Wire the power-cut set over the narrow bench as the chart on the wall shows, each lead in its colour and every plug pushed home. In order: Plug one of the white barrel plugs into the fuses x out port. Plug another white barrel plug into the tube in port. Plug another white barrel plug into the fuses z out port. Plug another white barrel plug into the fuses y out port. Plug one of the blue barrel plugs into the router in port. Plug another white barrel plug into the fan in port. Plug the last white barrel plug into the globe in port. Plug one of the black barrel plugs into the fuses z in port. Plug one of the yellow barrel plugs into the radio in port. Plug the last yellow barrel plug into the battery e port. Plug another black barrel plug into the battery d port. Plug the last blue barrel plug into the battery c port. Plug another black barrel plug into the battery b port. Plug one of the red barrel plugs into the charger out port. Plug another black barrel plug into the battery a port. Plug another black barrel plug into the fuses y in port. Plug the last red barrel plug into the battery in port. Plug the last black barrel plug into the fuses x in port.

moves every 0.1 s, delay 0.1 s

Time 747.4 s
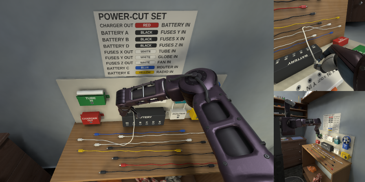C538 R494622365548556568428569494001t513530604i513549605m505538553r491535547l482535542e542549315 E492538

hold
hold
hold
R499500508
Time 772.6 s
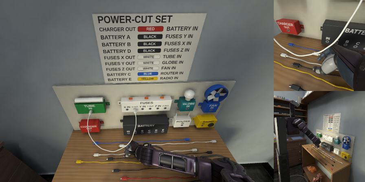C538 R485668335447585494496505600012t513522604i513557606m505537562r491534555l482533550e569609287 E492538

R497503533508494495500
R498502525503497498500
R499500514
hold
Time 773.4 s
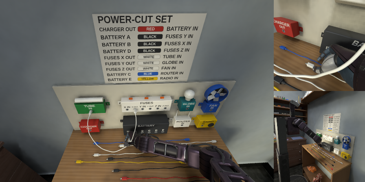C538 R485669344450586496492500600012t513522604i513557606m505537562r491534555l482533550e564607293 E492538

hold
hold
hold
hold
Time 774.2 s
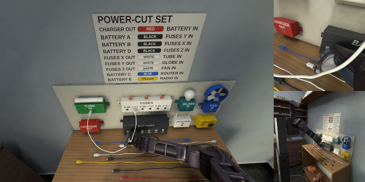C538 R485669344450586496492500600012t513522604i513557606m505537562r491534555l482533550e564607293 E492538

hold
R493509499500501499500
R487518499501502499500
R486519499
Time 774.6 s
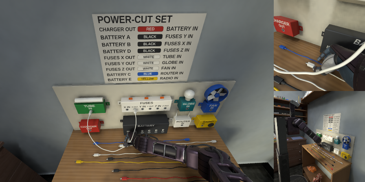C538 R482672344450587497493500600012t513522604i513557606m505537562r491534555l482533550e560609292 E492538

R490514499t500505500i501494500
R494507500
R497504499i501493500
R498502499t500504500i500494500
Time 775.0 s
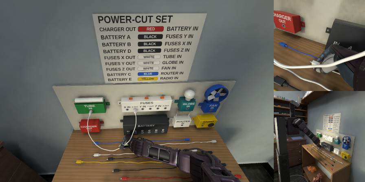C538 R480676344450587497494500600004t513527604i514551606m505537562r491534555l482533550e557611291 E492538

Rt500504500i500494500
Rt500501500i500497499
Rt500504498i501493497
Rt501509497i502489496m500500497r500500498l501500498
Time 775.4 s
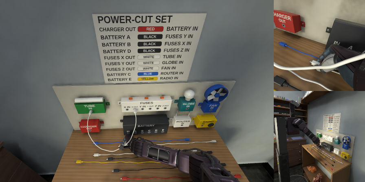C538 R480676344450587497494500600003t513527605i513548606m505537562r491534555l482533550e556612290 E492538

R505500500t500507498i501493498
R515499500t500506499i501495499r500500497
R524498500m500500497l500500498e521492500
R528497500r500500498e524491500
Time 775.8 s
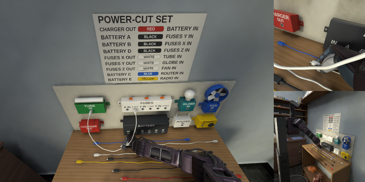C538 R486676345450587498494499600002t513528605i514548606m505537558r492534552l482533547e561611290 E492538

R523491498i501494498r500501498
R512482492499501501500
R503474480497505503500t501505498m500500499l500501499
R501472465494510505500
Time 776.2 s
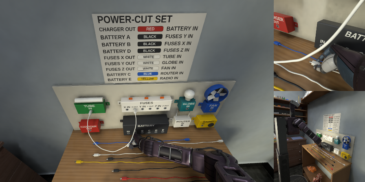C538 R491668339448585497498502600002t513527604i514548606m506537557r492535551l482533546e570608289 E492538

R505474454492514508500t501507498i501493498m500500499r500500499l500501499
R510476449490517510500t501508498i501492497m500500499r500501498l500501499e528506471
R518476455489519511500t501509498i501491497m500500498l500501498e530501472
R526473466488520512500t501510497i501490496m500500498r500501498e532494475
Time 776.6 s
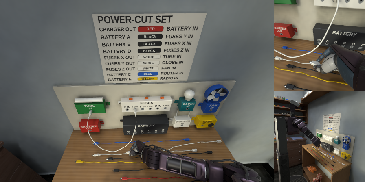C538 R497658322437578500521517596002t513527604i514548606m506537555r492536549l482535544e581610279 E492538

R532471480488520512500t501512496i501489496m500500498l500501498e534487479
R535471489489520511500i502489496m500501498r500501498e533481483
R536472495489520511500
R535473499489520512500t502511496
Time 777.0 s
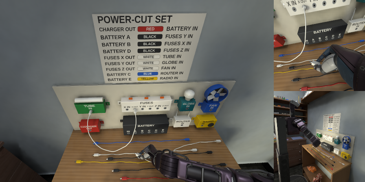C538 R509647318428569506540534585002t513528604i514548606m506538553r492536547l481535543e594603272 E492538

R535474500488519512500
R535473501488519512500
R534473501489520511500t501510497i501490496
R534473502489520511500t502511497i502488496
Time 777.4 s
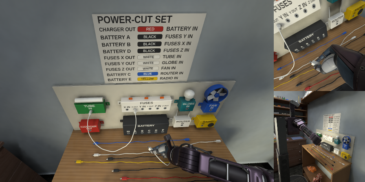C538 R525635319420557519555556562002t513528604i513548606m506538553r492537547l481535543e605592267 E492538

R534474505489520511500
R534474511489520512500
R531476521489519512500
R527479533489519511500
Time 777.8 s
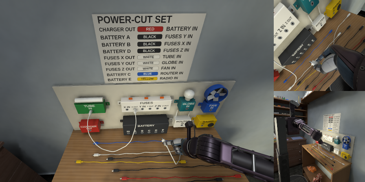C538 R537626325418549531558572539002t513528604i515548606m506538553r492537547l481535543e612578263 E492538

R519486543489519511500
R510494551489519511500e486514524
R502500552491516509500
R498502548493513507500
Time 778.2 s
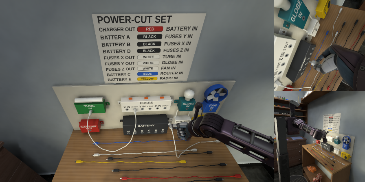C538 R542622346421543545552585511002t513528604i515548606m506538553r492537547l481535543e607581271 E492538

R497503539495509504500
R497503531498505502500
R497502520
R498500509500501500500
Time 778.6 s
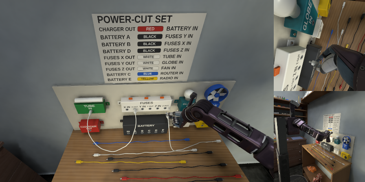C538 R541623357423542548550587505002t513528604i515548606m506538553r492537547l481535543e600587279 E492538

Rt502510497i500490496
Rt502506498i500494497
R500500499t502505499i500495498m500499501r500499501l501499501
Rt501505499m500499502r500499502
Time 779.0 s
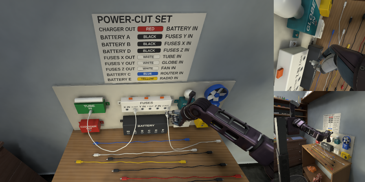C538 R541623358423542548550587505002t514528604i513548605m506538553r492536547l482535543e600587280 E492538

Rl501499502
Rm500500502r500499502
hold
R499500502501499500500
R499500509502497500500
